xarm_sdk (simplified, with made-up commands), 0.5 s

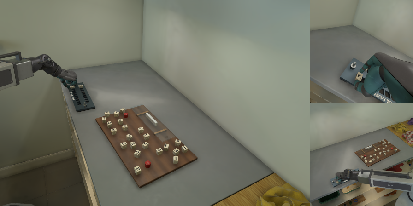R 654 293 30, 11 20 -97, 96 -27 6, 8, tips 15 29 121, 15 72 123, 7 32 72, -8 28 66, -17 31 58. Base. Camera 218 -823 654, 60 59 -54, 72 -69 6
arm.set_servo_cartesian([654.4, 292.8, 30.1, 176.7, -13.1, 74.8])
arm.set_gripper_position(75)
arm.move_thumb(15.2, 28.9, 121.4)
arm.move_index(15.5, 72.3, 122.8)
arm.move_middle(7.3, 32.0, 71.5)
arm.move_ring(-7.7, 28.4, 66.4)
arm.move_little(-17.0, 31.1, 57.5)
base.move(0.0, 0.0, 0.0)

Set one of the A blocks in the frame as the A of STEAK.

arm.set_gripper_position(132)
arm.move_thumb(15.1, 23.6, 122.3)
arm.move_index(15.5, 72.0, 122.8)
arm.move_middle(6.4, 36.2, 86.8)
arm.move_ring(-8.4, 30.4, 76.9)
arm.move_little(-18.0, 31.9, 67.7)
